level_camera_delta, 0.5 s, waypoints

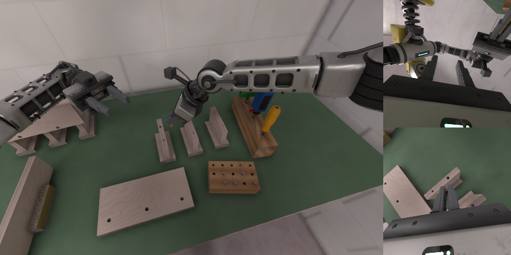R -67 383 357, -56 82 12, 21 0 98, 6. L -182 265 294, 81 0 -58, 58 0 81, 42. Base. Head 0 50. Camera 535, 0 77 64, 100 0 0

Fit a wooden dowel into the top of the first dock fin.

R492500505501500500494 L500500500500500500500 B500500500 E501500
